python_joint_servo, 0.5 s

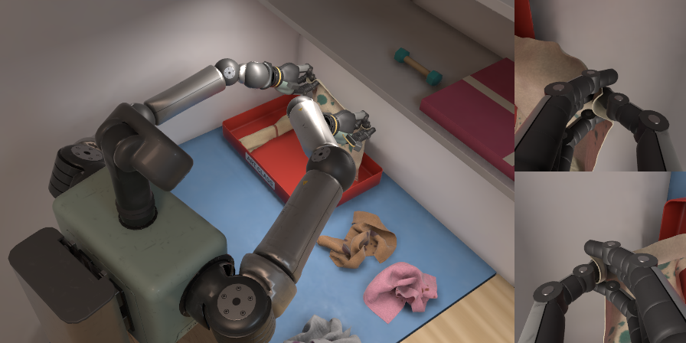R joints 100 -8 -119 56 -58 -36 -12, 818 14 236, 86 -20 -47, -46 11 -88, 0, tips 0 -3 144, 23 -6 144, 0 11 150, -23 -6 143. L joints 59 35 -43 70 -33 -28 -114, 872 258 239, 87 -19 -46, 45 -9 89, 0, tips 0 5 144, 23 8 143, 0 -9 149, -23 7 143. Torso joints 731. Base. Camera -283 -606 1349, 50 47 -73, 69 -73 1
right.servo_j([1.752, -0.147, -2.072, 0.980, -1.010, -0.632, -0.202])
right.gripper.move(0.000)
right.move_thumb(0.000, -0.003, 0.144)
right.move_index(0.023, -0.006, 0.144)
right.move_middle(0.000, 0.011, 0.150)
right.move_ring(-0.023, -0.006, 0.143)
left.servo_j([1.034, 0.610, -0.759, 1.219, -0.578, -0.491, -1.997])
left.gripper.move(0.000)
left.move_thumb(0.000, 0.005, 0.144)
left.move_index(0.023, 0.008, 0.143)
left.move_middle(0.000, -0.009, 0.149)
left.move_ring(-0.023, 0.007, 0.143)
torso.move(0.731)
base.move(0.000, 0.000, 0.000)

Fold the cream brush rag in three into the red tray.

right.servo_j([1.733, -0.136, -2.052, 1.046, -1.054, -0.656, -0.149])
right.move_thumb(0.000, 0.009, 0.138)
right.move_index(0.023, -0.007, 0.143)
right.move_middle(0.000, -0.007, 0.143)
left.servo_j([0.980, 0.653, -0.757, 1.295, -0.597, -0.515, -1.959])
left.move_thumb(0.000, -0.007, 0.137)
left.move_middle(0.000, 0.007, 0.142)
